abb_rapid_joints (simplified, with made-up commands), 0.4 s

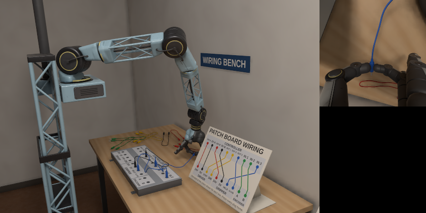R joints 33 79 27 94 -50 20 -105, 684 -76 51, 1 19 -98, -62 77 14, 5, tips 0 -17 158, 30 105 172, 0 11 159, -30 95 176. Torso joints 825. Base. Camera -149 -1488 765, 39 89 -24, 91 -41 -5
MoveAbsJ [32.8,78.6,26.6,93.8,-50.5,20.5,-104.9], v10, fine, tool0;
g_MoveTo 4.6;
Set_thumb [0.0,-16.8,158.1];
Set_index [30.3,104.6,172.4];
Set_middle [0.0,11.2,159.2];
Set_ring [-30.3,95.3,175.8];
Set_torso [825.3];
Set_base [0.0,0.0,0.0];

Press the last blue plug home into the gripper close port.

MoveAbsJ [30.2,79.7,25.0,93.8,-50.9,17.7,-102.7], v80, fine, tool0;
g_MoveTo 0.6;
Set_thumb [0.0,-6.8,152.1];
Set_index [30.3,107.7,170.4];
Set_middle [0.0,-2.8,151.2];
Set_ring [-30.3,94.8,176.0];
